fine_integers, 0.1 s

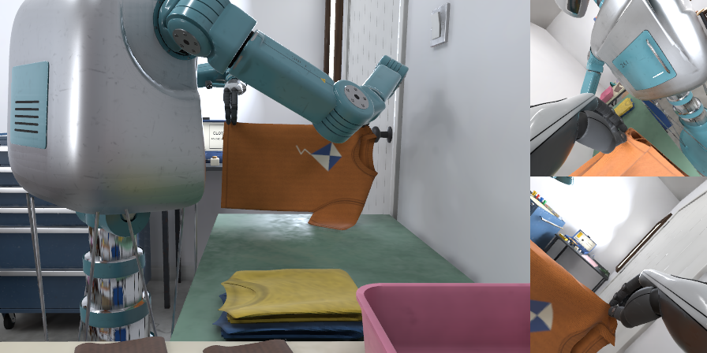R 657 -204 1063, 35 34 -88, 65 59 48, 0, tips 18 45 123, 23 57 126, 5 50 122. L 396 64 1065, -22 -21 -95, 63 71 -31, 0, tips 13 -44 122, 21 -55 125, 5 -54 124. Base. Camera -451 -872 1097, 72 68 -15, 69 -73 1
65661,-20412,106342,11563,26308,6883,0,1775,4477,12264,2282,5734,12568,507,5008,12203,39602,6364,106522,-10629,-27834,4261,0,1272,-4378,12219,2098,-5492,12450,487,-5446,12438,0,0,0

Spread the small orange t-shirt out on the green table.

66646,-19350,108609,11443,26031,7419,0,1974,7371,10580,1888,3227,11328,504,4626,11917,40541,7471,108766,-10561,-27630,4727,0,1948,-7317,10606,1955,-3315,11348,478,-4447,11884,-4,1,-1
